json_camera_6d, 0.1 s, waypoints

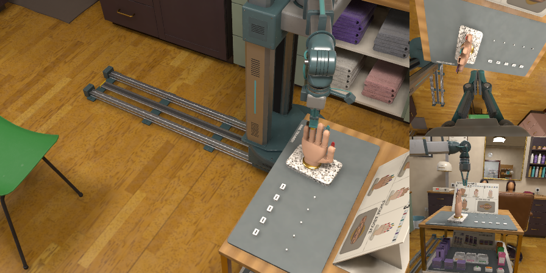R 335 -44 1504, 7 69 72, -30 70 -65, 1. Base. Camera 2165, -7 -66 -75
{"arm": {"position": [0.335, -0.044, 1.504], "rotation": [0.950, 0.175, -0.257, -0.304, 0.699, -0.648], "gripper": 0.001}, "base": [0.000, 0.000, 0.000]}

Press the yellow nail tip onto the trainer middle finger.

{"arm": {"position": [0.358, -0.064, 1.514], "rotation": [0.840, 0.359, -0.407, -0.538, 0.648, -0.539], "gripper": 0.000}, "base": [0.000, 0.000, 0.001]}
